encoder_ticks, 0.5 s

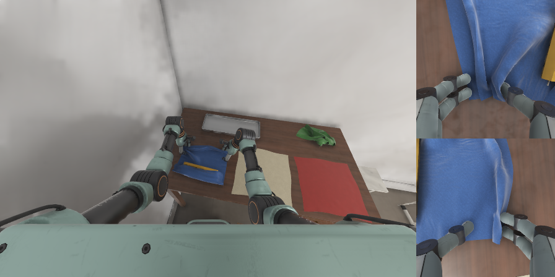R joints 16 -9 76 10 -85 13, 527 -97 819, 11 32 -94, 98 -20 4, 39, tips 0 -26 143, 12 29 145, -12 29 145. L joints 31 -8 56 -2 -88 -7, 565 138 817, -3 -10 -99, -98 20 1, 40, tips 0 28 144, 12 -30 146, -12 -28 145. Torso joints 807. Base. Head 0 55. Camera 126 0 1558, 57 0 -82, 0 -100 0
2226,1946,2913,2159,1082,2196,39,0,-26,143,12,29,145,-12,29,145,2396,1952,2683,2030,1049,1971,40,0,28,144,12,-30,146,-12,-28,145,807,0,0,2048,2049,2673

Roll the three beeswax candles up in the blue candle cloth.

2241,1946,2889,2154,1090,2197,38,0,-27,145,12,26,147,-12,27,147,2422,1954,2635,2035,1067,1973,18,0,18,143,12,-19,144,-12,-17,145,807,0,0,2048,2049,2673
